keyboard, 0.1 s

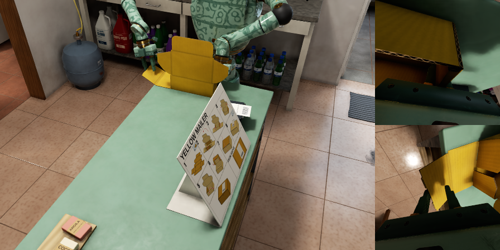R -185 907 1510, 21 93 -29, 89 -31 -33, 37. L 150 921 1367, -15 90 -41, 94 0 -34, 9. Base. Camera 950, 1 65 76, 100 -1 0

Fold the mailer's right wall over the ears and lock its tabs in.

R> d8 r9 s3 j1 x1 L> x9
